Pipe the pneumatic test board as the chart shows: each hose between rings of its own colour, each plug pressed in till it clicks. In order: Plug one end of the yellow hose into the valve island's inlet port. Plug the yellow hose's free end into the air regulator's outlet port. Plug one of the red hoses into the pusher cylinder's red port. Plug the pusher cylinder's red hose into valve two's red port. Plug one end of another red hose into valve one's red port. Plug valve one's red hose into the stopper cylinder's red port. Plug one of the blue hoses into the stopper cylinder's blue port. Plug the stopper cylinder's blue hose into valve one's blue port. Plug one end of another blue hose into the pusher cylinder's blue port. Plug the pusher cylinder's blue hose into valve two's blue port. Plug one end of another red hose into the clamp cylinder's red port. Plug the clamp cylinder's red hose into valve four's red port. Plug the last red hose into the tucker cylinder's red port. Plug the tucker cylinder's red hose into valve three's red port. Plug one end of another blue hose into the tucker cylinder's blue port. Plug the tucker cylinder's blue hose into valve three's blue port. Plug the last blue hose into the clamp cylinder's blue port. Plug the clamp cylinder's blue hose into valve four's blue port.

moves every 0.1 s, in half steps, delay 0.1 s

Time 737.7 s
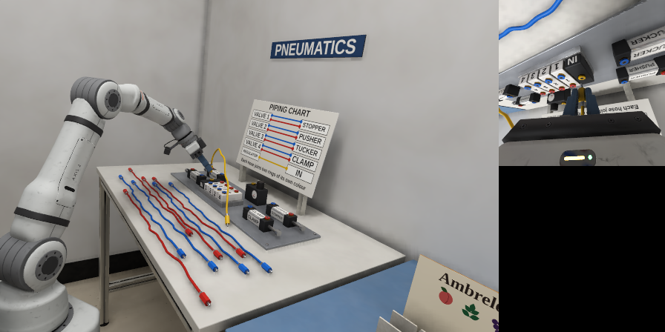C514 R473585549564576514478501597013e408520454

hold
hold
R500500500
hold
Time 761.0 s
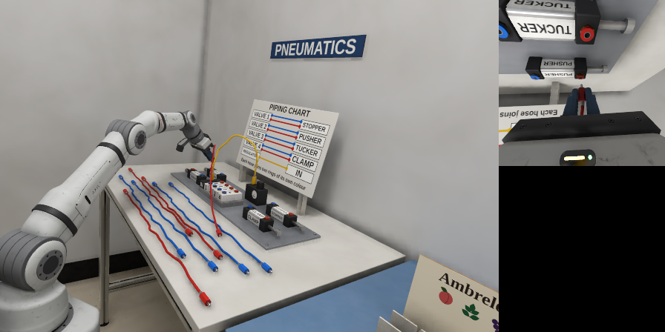C514 R469587602548575545432500573013e415549486

R503516501
R503518501
R500514500
R500512500
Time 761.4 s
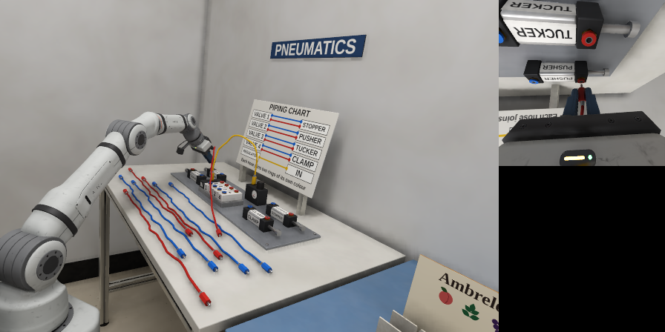C514 R469590602548575545432500573013e415549486

R500514500
R500522500
R500532500
R500540500
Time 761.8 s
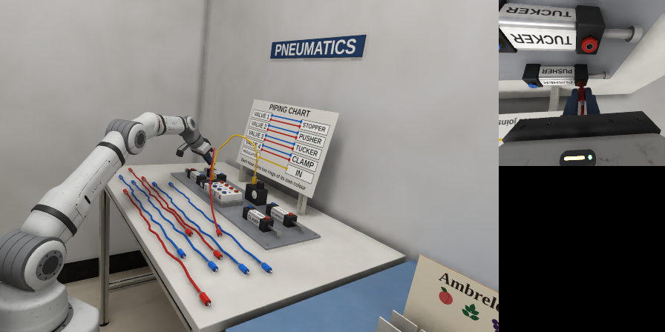C514 R469593602549574546432500573013e415548486

R500546500
R501542502
R500534500
R500524500
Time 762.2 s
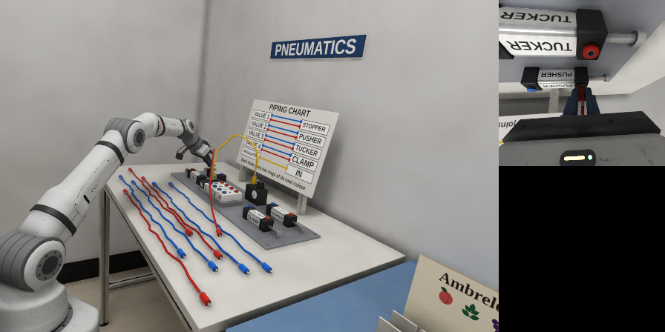C514 R469594602550573547432499573013e414547485

R500512500
R500504500
R500500500
R500498500
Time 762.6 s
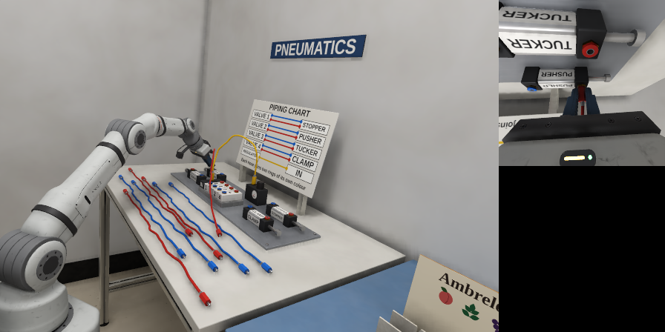C514 R469594602549574545432500573013e415548486

hold
hold
R500498500500500500510
R500498500500500500507
hold
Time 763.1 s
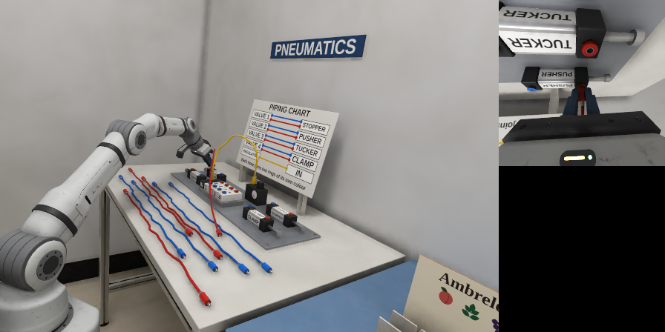C514 R469594602548575545432500573013e415549486

hold
R493496492
R482486481
R468472458
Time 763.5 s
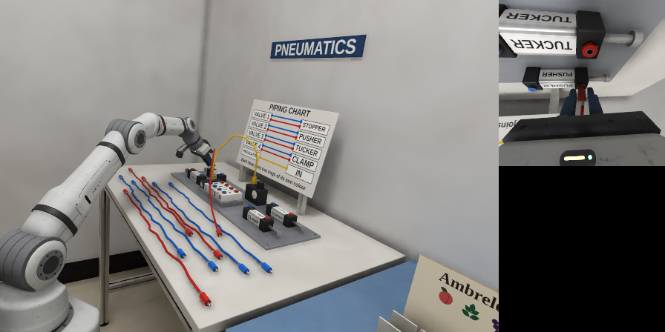C514 R468593601548575545432500573020e415548486

R461466435
R466472411490494503500
R477484390472484507500
R488496377458478511500
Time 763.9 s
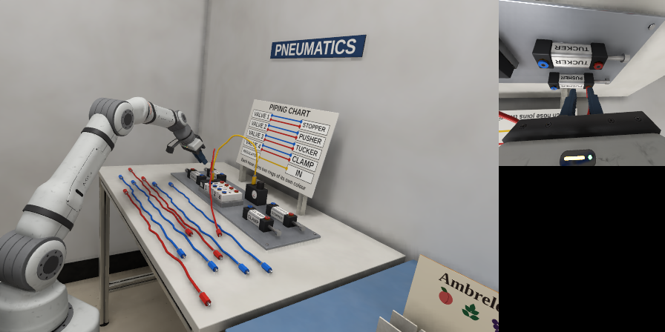C514 R460587585546578543429503571020e410533473

R492498372454476513500
R495500373454476513500
R496500375454476513500
R499500373454476513500
